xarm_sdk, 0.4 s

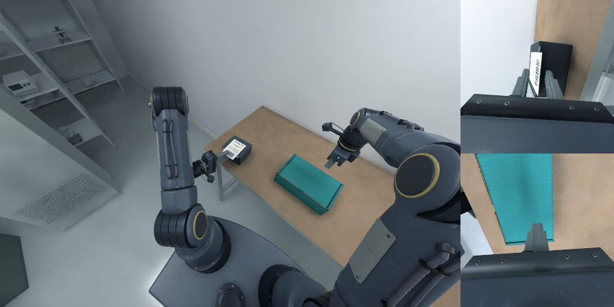R 524 -146 172, 0 0 -100, 96 -28 0, 0. L 424 275 79, 90 -40 -18, -18 3 -98, 28. Base. Head 29 53. Camera 38 37 690, 53 29 -80, 48 -87 0
right.set_servo_cartesian([523.9, -146.1, 172.2, -179.8, -0.1, 73.6])
right.set_gripper_position(0)
left.set_servo_cartesian([424.3, 274.7, 79.2, -100.4, -2.8, -113.7])
left.set_gripper_position(218)
base.move(0.0, 0.0, 0.0)
head.move(29.0, 52.7)

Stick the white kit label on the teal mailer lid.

right.set_servo_cartesian([524.1, -146.0, 172.1, -179.8, -0.1, 73.6])
left.set_servo_cartesian([424.3, 274.7, 79.1, -100.4, -2.7, -113.7])
left.set_gripper_position(1)
